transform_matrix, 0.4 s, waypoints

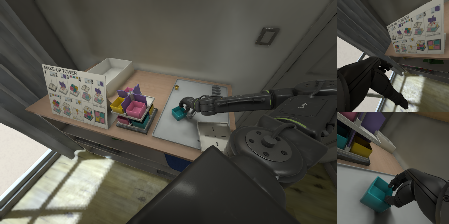R 409 -391 80, 27 -2 -96, 95 -15 27, 20, tips 13 23 104, 20 56 106, 5 56 106, -8 34 55, -18 33 50. L 504 264 288, 0 0 -100, -100 0 0, 81, tips 13 10 103, 18 -89 104, 3 -90 105, -11 -90 102, -24 -88 86. Base. Head -38 49. Camera 113 -48 565, 52 -40 -75, -61 -79 0
right matrix: 0.149 0.952 0.266 0.409 0.989 -0.148 -0.025 -0.391 0.016 0.267 -0.964 0.080; gripper: 0.020; thumb: 0.013 0.023 0.104; index: 0.020 0.056 0.106; middle: 0.005 0.056 0.106; ring: -0.008 0.034 0.055; little: -0.018 0.033 0.050
left matrix: 0.000 -1.000 -0.002 0.504 -1.000 0.000 0.001 0.264 -0.001 0.002 -1.000 0.288; gripper: 0.081; thumb: 0.013 0.010 0.103; index: 0.018 -0.089 0.104; middle: 0.003 -0.090 0.105; ring: -0.011 -0.090 0.102; little: -0.024 -0.088 0.086
base: 0.000 0.000 0.000
head: -0.662 0.854

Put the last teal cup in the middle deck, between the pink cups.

right matrix: 0.104 0.963 0.247 0.397 0.995 -0.104 -0.016 -0.381 0.011 0.247 -0.969 0.080; thumb: 0.012 0.023 0.105; ring: -0.008 0.034 0.054
left matrix: 0.000 -1.000 -0.002 0.504 -1.000 0.000 -0.001 0.264 0.001 0.002 -1.000 0.288
head: -0.660 0.853
